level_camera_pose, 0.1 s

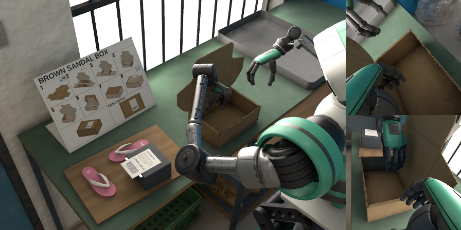R 358 908 1154, -7 91 -41, -99 -10 -4, 54, tips 15 12 125, 21 81 126, 4 81 126, -13 81 121, -27 83 109. L 166 940 1030, -15 99 -6, -74 -15 -66, 68, tips 15 -8 125, 21 -90 126, 4 -92 125, -12 -90 122, -28 -92 108. Base. Camera 1867, 0 69 73, 100 -1 0
R589727539493591459401490496054t500500500i500500500m500500500r500500500l500500500 L541735508485599494426485434068t500500500i500500500m500500500r500500500l500500500 B500500500

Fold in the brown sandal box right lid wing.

R590727542485586452401488510054t500498500i500500499m500499500r500499500l499499500 L541741508485599494426485434066t500498500i500501500m500502500
